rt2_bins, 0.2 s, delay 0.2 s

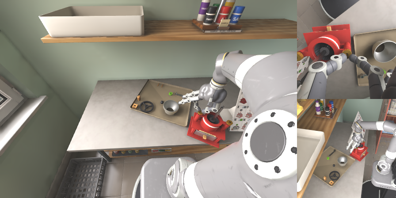R 372 -165 1022, 0 -1 -100, 58 82 -1, 5, tips 0 -11 176, 30 123 157, 0 17 177, -30 122 159. Base. Camera 19 153 1504, 68 -3 -73, -4 -100 0

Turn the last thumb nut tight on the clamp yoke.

0 128 128 128 127 126 50 255 128 128 128 128 125 131 128 128 128 128 125 130 128 128 128
